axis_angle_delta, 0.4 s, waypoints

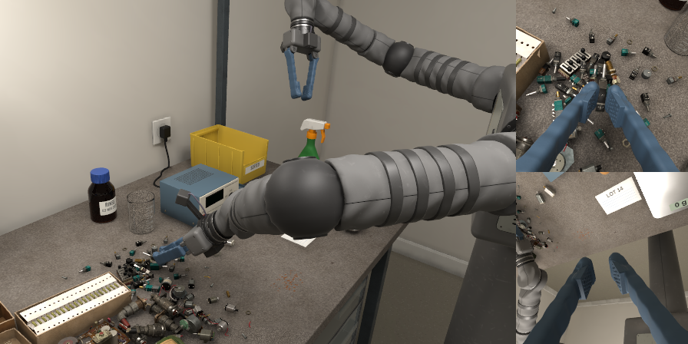R 554 -151 360, -24 41 -88, -54 -81 -23, 18. L 691 277 57, 77 4 -64, 5 -100 0, 9. Camera 177 941 642, 37 -83 -41, -90 -43 6

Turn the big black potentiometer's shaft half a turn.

right position: 2.1 -0.5 0.1; rotation: -0.15 0.50 -0.86 29.6
left position: -5.8 -12.7 9.2; rotation: 0.05 -0.77 -0.63 25.5; gripper: 0.0
